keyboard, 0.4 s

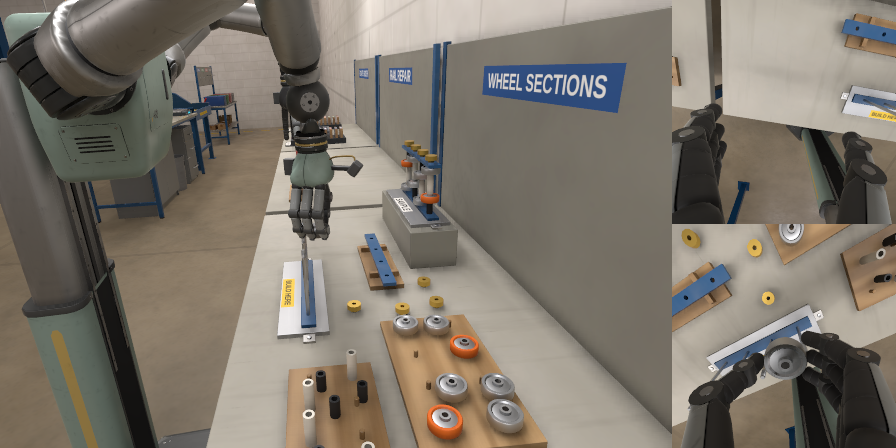R -48 285 766, 2 100 0, -33 0 -95, 44, tips 0 -30 145, 23 27 146, 0 32 147, -23 28 146. L -127 187 1243, 0 100 0, 18 0 -98, 126, tips 0 76 145, 23 -74 147, 0 -74 147, -23 -74 147. Base. Camera 488, -2 35 94, 100 5 0

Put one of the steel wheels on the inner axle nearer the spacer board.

R> a47 r8 w46 q11 x15 L> w1
